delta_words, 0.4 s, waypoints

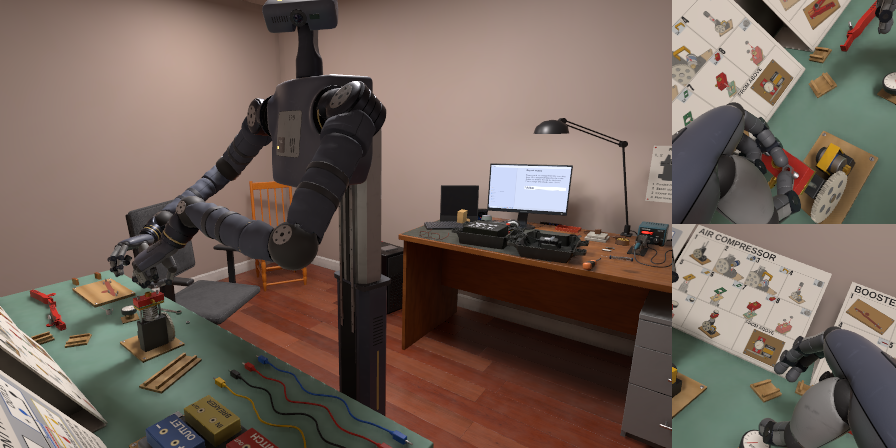R -594 400 1117, 5 81 -58, -52 -47 -71, 46, tips 15 16 124, 24 77 126, 7 77 126, -10 40 66, -21 39 60. L -447 382 949, -4 99 11, 95 0 30, 0, tips 18 -35 106, 19 -55 108, 7 -45 63, -10 -42 56, -22 -42 51. Base. Camera 1383, 0 23 97, 100 2 0

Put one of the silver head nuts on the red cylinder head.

R right 0 open 1t500500500i500500500m500501500r500500500l500500500 L down 6 away 1 tipaway 0t500495497i501506497m500500500r500500500l500500500 B500500500
